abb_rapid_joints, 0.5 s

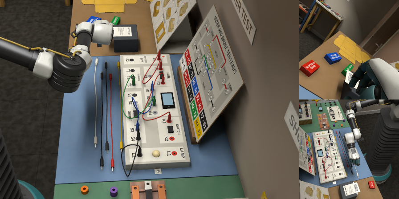R joints -14 71 103 78 -23 -10, 478 -460 147, 34 12 -93, 90 25 36, 8, tips 17 30 106, 18 64 107, 7 44 74, -10 40 66, -22 39 60. Torso joints 462. Base. Camera -842 -873 1131, 71 10 -69, 17 -98 3
MoveAbsJ [-13.6,71.1,102.7,78.5,-22.8,-10.0], vmax, fine, tool0;
g_MoveTo 8.3;
Set_thumb [17.5,30.3,106.1];
Set_index [17.8,63.5,107.4];
Set_middle [6.5,43.7,74.2];
Set_ring [-10.2,40.4,65.9];
Set_little [-21.7,39.2,59.6];
Set_torso [461.8];
Set_base [0.0,0.0,0.0];

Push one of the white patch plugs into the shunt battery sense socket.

MoveAbsJ [-11.2,58.5,102.5,49.2,-28.2,21.7], vmax, fine, tool0;
g_MoveTo 8.2;
Set_thumb [18.0,30.1,106.3];
Set_index [17.7,63.3,107.3];
Set_ring [-10.2,40.4,65.6];
Set_little [-21.5,39.2,59.7];
Set_base [0.0,0.1,0.0];
